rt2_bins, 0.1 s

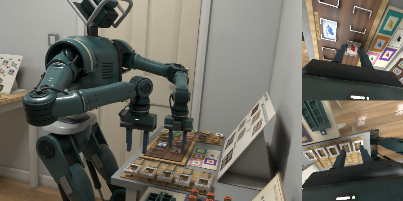R 354 -296 910, 0 -1 -100, -100 -1 0, 43. L 437 -37 841, 0 0 -100, 100 -1 0, 43. Base. Camera 648 -1158 1282, -28 93 -22, 95 30 6

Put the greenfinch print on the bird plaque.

0 128 128 128 128 128 128 155 129 141 131 128 128 128 155 128 128 128
